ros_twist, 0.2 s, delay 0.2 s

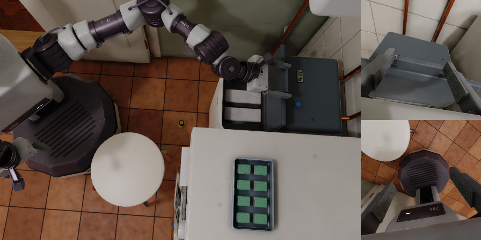R 307 -47 803, 0 0 -100, 0 -100 0, 104. L 629 728 776, 67 66 -34, 70 -71 0, 93. Camera 668 234 1709, -18 15 -97, 66 75 0

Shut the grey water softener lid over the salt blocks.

right_twist: {linear: {x: 0.000, y: 0.000, z: 0.000}, angular: {x: 0.00, y: 0.00, z: 0.00}}
right_gripper: {position: 0.104}
left_twist: {linear: {x: -0.002, y: 0.004, z: -0.004}, angular: {x: 0.00, y: 0.00, z: 0.00}}
left_gripper: {position: 0.093}
